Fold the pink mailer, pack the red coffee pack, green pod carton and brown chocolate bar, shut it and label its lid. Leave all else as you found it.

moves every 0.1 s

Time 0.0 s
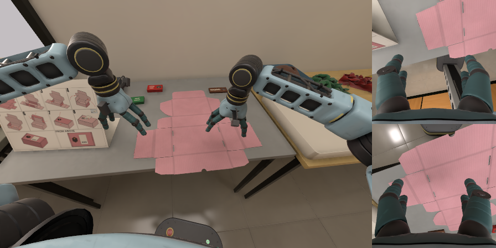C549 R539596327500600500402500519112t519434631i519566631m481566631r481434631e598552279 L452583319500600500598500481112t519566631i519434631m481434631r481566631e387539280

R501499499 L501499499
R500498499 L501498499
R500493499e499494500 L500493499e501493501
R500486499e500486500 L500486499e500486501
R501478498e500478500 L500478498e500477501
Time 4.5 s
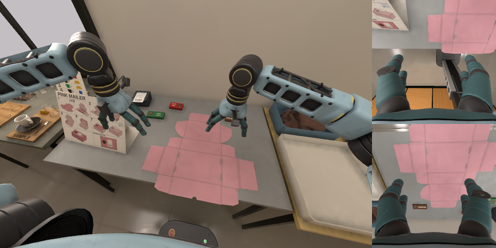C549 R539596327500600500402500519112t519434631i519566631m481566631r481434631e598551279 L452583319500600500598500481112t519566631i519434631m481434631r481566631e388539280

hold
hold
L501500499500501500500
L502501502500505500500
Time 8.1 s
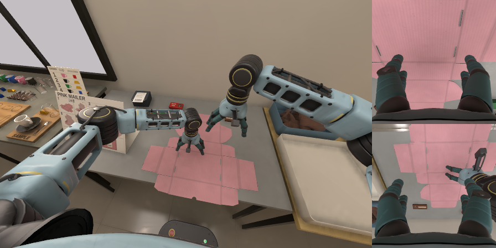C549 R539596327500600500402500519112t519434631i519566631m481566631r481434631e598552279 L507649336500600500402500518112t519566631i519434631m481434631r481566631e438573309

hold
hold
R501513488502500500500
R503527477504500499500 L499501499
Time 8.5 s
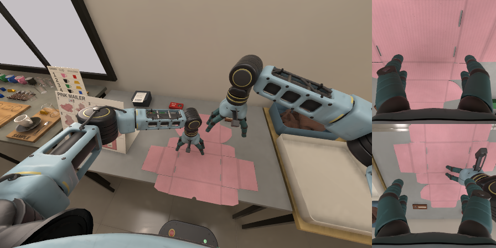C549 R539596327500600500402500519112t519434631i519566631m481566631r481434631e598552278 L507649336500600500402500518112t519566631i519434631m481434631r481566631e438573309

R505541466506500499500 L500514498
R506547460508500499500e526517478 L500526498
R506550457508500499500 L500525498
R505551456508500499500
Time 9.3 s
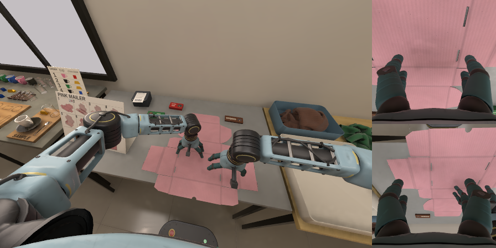C549 R542628303503598517402500519112t519434631i519566631m481566631r481434631e611566266 L507657336500600500402500518112t519566631i519434631m481434631r481566631e440576309

R485548455509500498500
R480546455509500499500
R475544456509500499500e478536506
R470542457509500499500
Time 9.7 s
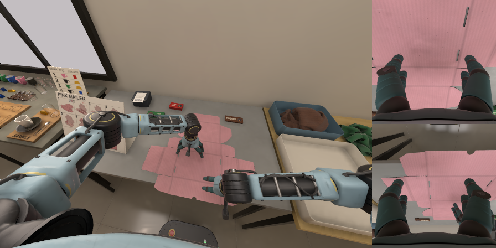C549 R536646286506596528402500519112t519434631i519566631m481566631r481434631e607578265 L507657336500600500402500518112t519566631i519434631m481434631r481566631e440576309

R466541457510499499500
R464539458510499499500
R466536460509499499500
R470531465508500499500
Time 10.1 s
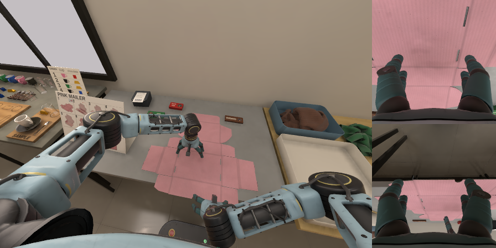C549 R525660273508592539402500518112t519434631i519566631m481566631r481434631e593593267 L507656336500600500402500518112t519566631i519434631m481434631r481566631e440576309

R479521476
R489510487503500500500
R496503495
hold
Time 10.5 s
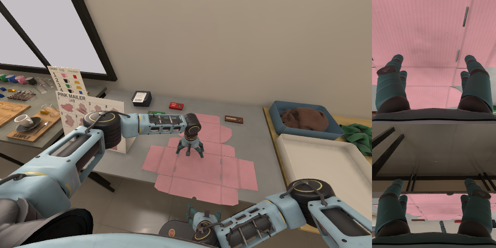C549 R520665267508590543402500519112t519434631i519566631m481566631r481434631e586599266 L507656337500600500402500518112t519566631i519434631m481434631r481566631e440576309

hold
R499509499503500500500 L499513499
R499517498506500499500 L498525498
R498524497508500499500e487510496 L498533498
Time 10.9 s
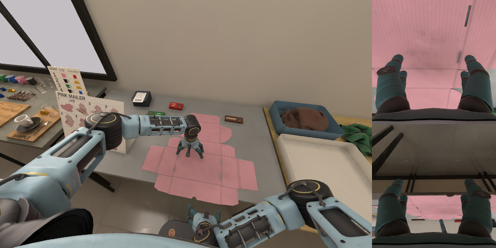C549 R519667267508588546402500519112t519434631i519566631m481566631r481434631e585601265 L507660336500600500402500518112t519566631i519434631m481434631r481566631e441578308

R498524497508500498500 L499531498
R498517498 L499527498
L499522499
L500514499
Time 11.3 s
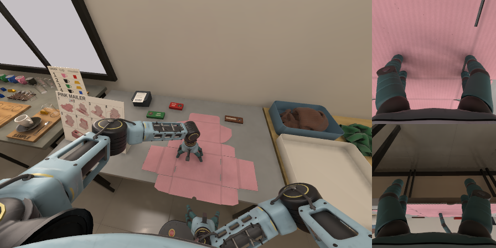C549 R519674267510585552402500519112t519434631i519566631m481566631r481434631e581603264 L507668337500600500402500518112t519567631i519434631m481434631r481567631e444582307

hold
Lt500498501r500498501
hold
Lt500497501r500497501
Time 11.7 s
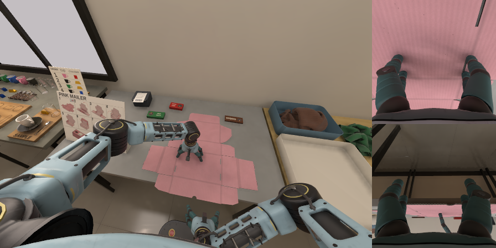C549 R519674268510585552402500519112t519434631i519566631m481566631r481434631e581604265 L507669338500600500402500518112t519568630i519434631m481434631r481568630e444583308

hold
Lt500496502r500496502
hold
R501500502 Lt500496502r500496502
R501500503 Li500501501
Lt500495502r500495502
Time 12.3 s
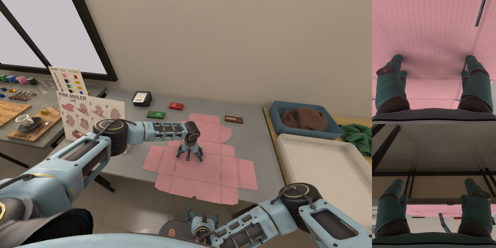C549 R519674268510585552402500519112t519434631i519566631m481566631r481434631e582603265 L507668338500600500402500518112t519568631i519434631m481434631r481568631e444583308

hold
hold
R502515508 L499512499t500495502r500495502
R503527515 L499511499m500501501r500494502
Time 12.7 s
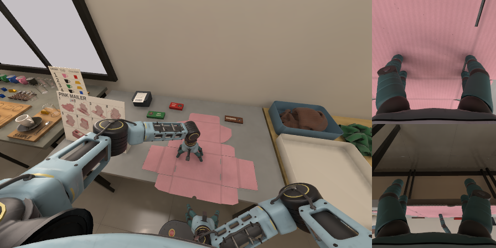C549 R519676270510585552402500519112t519434631i519566631m481566631r481434631e582603265 L507668338500600500402500518112t519567631i519433631m481434631r481567631e444583308

R505527526 Lt500494502
R506514531
R506493527e508487511 Li500502501
R504476518e510484512
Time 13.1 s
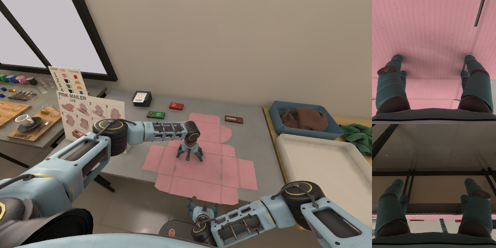C549 R521679278510585552402500519112t519434631i519566631m481566631r481434631e583602266 L507668338500600500402500518112t519566631i519433631m481433631r481566631e444582308

R503462513499500501500e513481513
R503456515497500501500 Li500503501m500502501
R505455524492500501500
R506457532488500502500 Lm500503501
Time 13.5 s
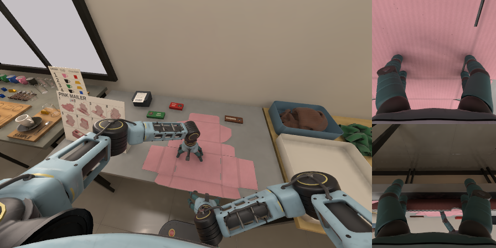C549 R522667282509587549402500518112t519434631i519566631m481566631r481434631e588595271 L507668338500600500402500518112t519566631i519433631m481433631r481566631e444582308

R508463540483500503500 Lr500495503
R509471546480500504500 Lt499495502i500504501
R509482551479500504500
R509494554479500505500 Lr500494502
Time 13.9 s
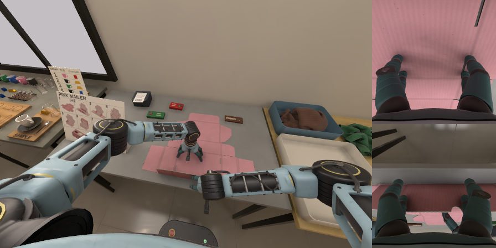C549 R525657297506596527402501518112t519434631i519566631m481566631r481434631e594585274 L507668338500600501402500518112t518566631i519434631m481434631r481567631e444582308

R508507551481501505500 Lt500495502
R507517545483501504500
R505521533487501503500e488500507
R504518519491501502500 Lm500503501
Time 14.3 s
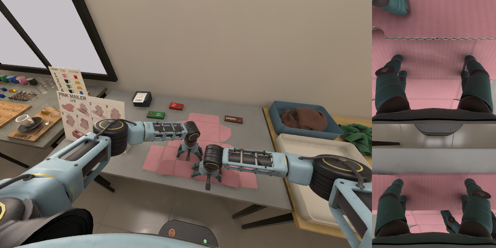C549 R526661309501600508402499517112t519434631i519566631m481566631r481432630e593583277 L507669338500600501402500518112t518566631i519434630m481434631r481566631e444583308

R501502500 L499511498i500504502r500494502
R498486481
R495482460497501500500r500503501
R494484442496501500500r500503501 Lr500493502
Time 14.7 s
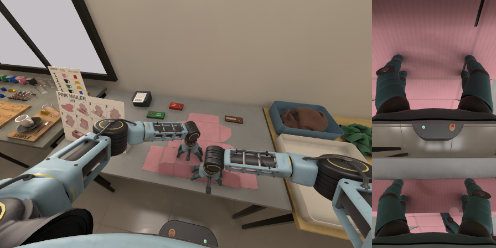C549 R525657300500600506402499518112t519434631i519566631m481567631r481434631e595581275 L507668337500600500402500518112t518566631i519433631m481434631r481567631e444582307

R500494434495500500500 Li500504502
R510502435495500500500r500500501e519505483
R530506451496500500500r500499500e531497476
R549506468 Lt501495502i500505502
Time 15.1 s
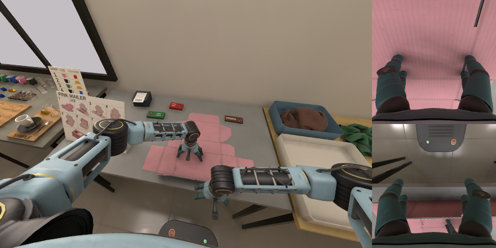C549 R530657281500600502402500518112t519434631i519566631m481566631r481434631e601582270 L507668337500600500402500518112t518566631i519433631m481433631r481566631e444582307

R563505481
R569505487 Lm500504502
R571505490 Lt500494502r500493503
R570504491
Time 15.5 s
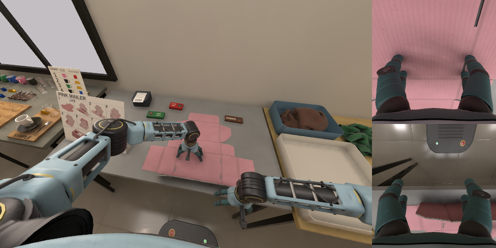C549 R553658277499600501402499518112t519434631i519566631m481566631r481434631e617575254 L507668338500600500402500518112t519566631i519434631m481434631r481566631e444582308

R566504491 Li500505502
R559503492
R540502495
R521501497
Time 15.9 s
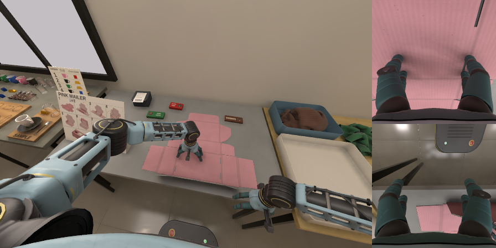C549 R571659274499600501402499518112t519434631i519566631m481566631r481434631e626568237 L507668338500600501402500518112t519566631i519434631m481434631r481567631e444582308

hold
Lm500504501r500492503
hold
Li500506502
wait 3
R498501500
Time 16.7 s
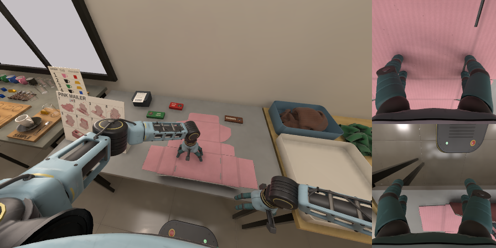C549 R572659274500600501402500518112t519434631i519566631m481566631r481434631e626567235 L507668338500600500402500518112t519566631i519434631m481434631r481567631e444582308

Lm500504502
Lr500491503
hold
R500500501
Li500506503
R501505506
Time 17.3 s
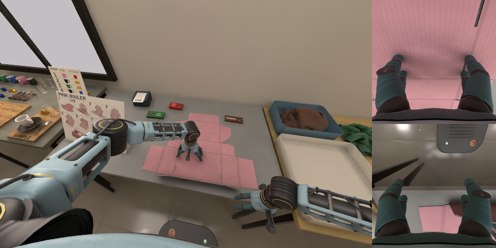C549 R572660274500600501402500518112t519434631i519566631m481566631r481434631e626567236 L507668338500600500402500518112t519566631i519434631m481434631r481566631e444582308

R504515514
R508520524500499500500e494505519
R511516532 Lr500491503
R511506538500499500500 L499511498i500506502
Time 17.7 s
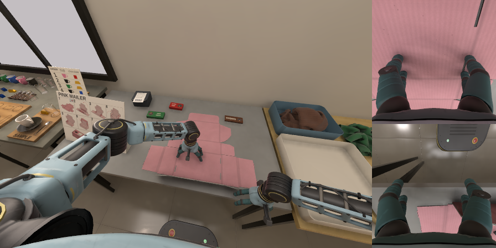C549 R574665280500600500402500518112t519434631i519566631m481566631r481434631e624569241 L507668338500600500402500518112t519566631i519434631m481434631r481566631e444582308

R507496542
R500489543 Lt501495502
R491487543
R481487540 Li500506502
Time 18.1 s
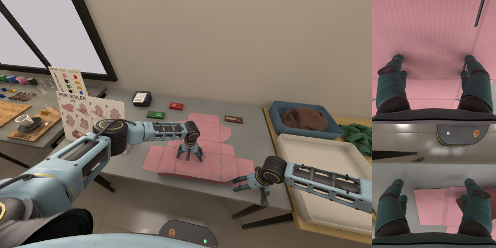C549 R575663294500600500401500517112t519434631i519566631m481566631r481434631e622569248 L507668338500600500402500518112t519566631i519434631m481434631r481566631e444582308

R472489536
R469492533
R471496536
R472499533m500502499e477505532 Lt500495503
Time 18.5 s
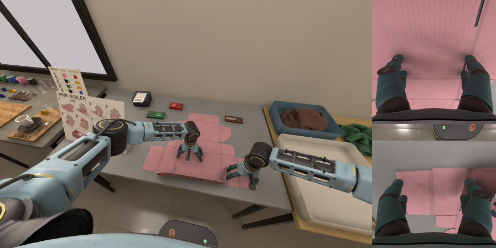C549 R566660306500600500401500517112t519434631i519566631m481565632r481434631e616571259 L507668338500600500402500518112t519566631i519434631m481434631r481566631e444582307

R468502525e477504529
R464505511
R461507495i500503499 Lt500494502
R466509484i500504498
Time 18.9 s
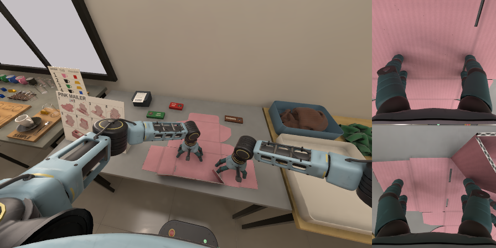C549 R555661311500600500402500517112t519434631i519564632m481566631r481434631e608573268 L507668337500600500402500518112t519567632i519434631m481434631r481566631e444582307

R473510479
R486499484t500512500i500490499m500487500r500512500 Lt500494501
R501479494i500488500
R513457502t500511500i500488500m500488500r500511500
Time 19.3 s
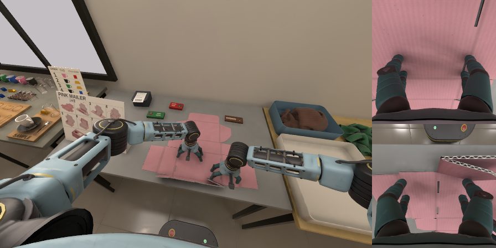C549 R549660306500600501402500517099t519443632i519558631m481558631r481442632e607574268 L507668337500600500402500518112t519566631i519434631m481434631r481566631e444582307

R518443501t500510500i500488500m500489500r500510500 Lr500490503
R519446509500500503500t500511500i500489500m500488500r500511500
R520461526500500507500t500511500i500488500m500488500r500510500
R522480545501500510500t500503500i500496500m500496500r500510500e505489497
